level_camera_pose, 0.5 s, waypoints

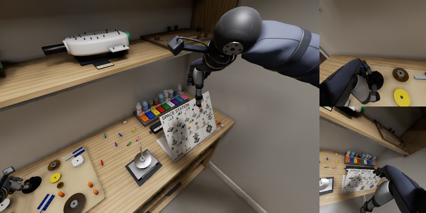R 114 247 362, 0 100 0, -3 0 100, 96, tips 15 -12 123, 21 106 124, 4 106 125, -13 107 122, -28 104 102. L -648 698 247, 16 90 41, 94 0 -35, 20, tips 16 -23 106, 17 -71 107, 6 -43 74, -10 -40 66, -21 -39 59. Base. Head -2 41. Camera 775, 0 65 76, 100 0 0
R528562341500600500497500600096t500500500i500500500m500500500r500500500l500500500 L338674312516590541594500465020t500500500i500500500m500500500r500500500l500500500 B500500500 E500500

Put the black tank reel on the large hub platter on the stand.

L331675310511590543597500475020t500501500r499500500l501500500
